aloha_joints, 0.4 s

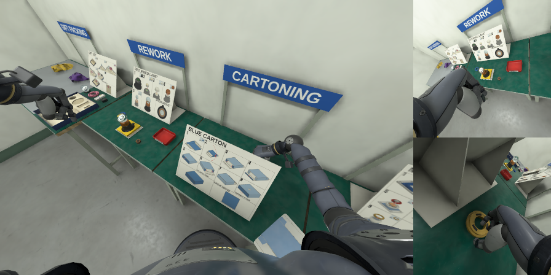R joints 12 35 -6 81 71 -79 -73, 477 -322 38, 0 0 -100, 34 94 0, 23, tips 15 20 125, 15 73 125, 6 44 75, -10 40 66, -21 39 60. L joints 46 67 -13 117 68 -98 30, 485 372 423, 0 0 -100, -100 0 0, 0, tips 21 -44 80, 17 -48 125, 6 -43 75, -10 -40 66, -22 -39 60. Torso joints 805. Base. Head -6 50. Camera 127 -8 712, 64 -7 -77, -10 -99 0
[0.807, 1.167, -0.233, 2.047, 1.190, -1.702, 0.532, 0.00, 0.021, -0.044, 0.080, 0.017, -0.048, 0.125, 0.006, -0.043, 0.075, -0.010, -0.040, 0.066, -0.022, -0.039, 0.060, 0.206, 0.612, -0.106, 1.417, 1.234, -1.383, -1.281, 0.24, 0.015, 0.020, 0.125, 0.015, 0.073, 0.125, 0.006, 0.044, 0.075, -0.010, 0.040, 0.066, -0.021, 0.039, 0.060, 0.805, 0.000, 0.000, 0.000, -0.103, 0.873]

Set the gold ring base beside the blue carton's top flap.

[0.806, 1.168, -0.231, 2.048, 1.190, -1.702, 0.533, 0.00, 0.021, -0.045, 0.080, 0.017, -0.048, 0.125, 0.006, -0.043, 0.075, -0.010, -0.040, 0.067, -0.022, -0.039, 0.060, 0.201, 0.592, -0.117, 1.358, 1.228, -1.346, -1.334, 0.24, 0.015, 0.020, 0.125, 0.015, 0.073, 0.126, 0.006, 0.044, 0.075, -0.010, 0.040, 0.066, -0.021, 0.039, 0.060, 0.805, 0.000, 0.000, 0.000, -0.103, 0.873]
